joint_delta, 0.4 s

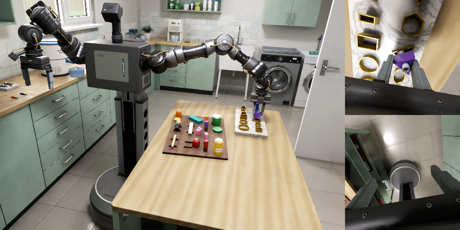R joints 132 -1 -127 67 -75 53 151, 585 -93 324, 0 0 -100, 0 -100 0, 110. L joints 44 119 -113 64 -34 43 57, -71 850 76, 0 0 -100, -6 100 0, 35. Torso joints 728. Base. Camera 1441 753 665, -88 -25 -40, -29 96 3

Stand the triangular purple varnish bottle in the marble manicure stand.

R500501501501500499501500 L525480470488506491504490 B500500500
